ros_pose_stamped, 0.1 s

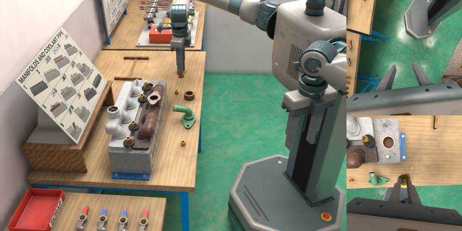R 448 -318 163, 0 0 -100, -59 -81 0, 20. L 354 403 289, 0 0 -100, -100 2 0, 58. Base. Camera 912 1019 970, -24 -76 -60, -94 33 -4
right_pose: {position: {x: 0.4479, y: -0.3178, z: 0.1630}, orientation: {x: -0.951, y: 0.310, z: 0.000, w: 0.000}}
right_gripper: {position: 0.0204}
left_pose: {position: {x: 0.3539, y: 0.4028, z: 0.2887}, orientation: {x: -0.701, y: 0.713, z: -0.001, w: 0.001}}
left_gripper: {position: 0.0577}
base: {forward: 0.0000, left: 0.0000, turn_left: 0.000}

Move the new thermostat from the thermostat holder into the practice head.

right_pose: {position: {x: 0.5219, y: -0.3236, z: 0.1977}, orientation: {x: -0.951, y: 0.310, z: -0.001, w: -0.001}}
right_gripper: {position: 0.0000}
left_pose: {position: {x: 0.3542, y: 0.4028, z: 0.2888}, orientation: {x: -0.701, y: 0.713, z: -0.001, w: 0.000}}
